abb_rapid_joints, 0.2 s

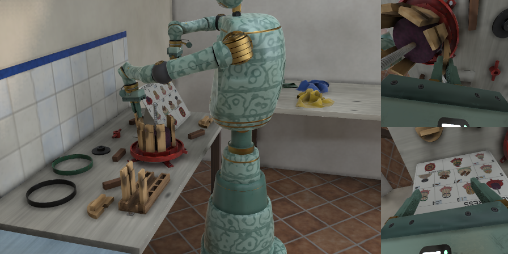R joints 119 85 -118 123 -123 105 -164, 339 -400 328, 0 0 -100, 20 98 0, 110. L joints 74 -3 -85 50 113 -109 -33, 490 -10 192, -17 2 -99, 85 -51 -15, 10. Torso joints 451. Base. Camera 115 1821 821, 6 -93 -35, -100 -6 -2
T_ROB_R: MoveAbsJ [118.8,84.8,-118.4,122.7,-122.7,105.0,-164.2], vmax, fine, tool0;
T_ROB_R: g_MoveTo 110.0;
T_ROB_L: MoveAbsJ [73.8,-2.8,-84.6,50.1,113.4,-108.6,-33.2], vmax, fine, tool0;
T_ROB_L: g_MoveTo 9.9;
Set_torso [451.1];
Set_base [0.0,0.0,0.0];

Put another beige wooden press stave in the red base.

T_ROB_R: MoveAbsJ [118.8,84.6,-118.4,122.7,-122.6,105.0,-164.1], vmax, fine, tool0;
T_ROB_L: MoveAbsJ [73.3,2.3,-86.0,62.2,108.4,-104.7,-28.4], vmax, fine, tool0;
T_ROB_L: g_MoveTo 0.0;
Set_base [0.1,-0.1,0.0];
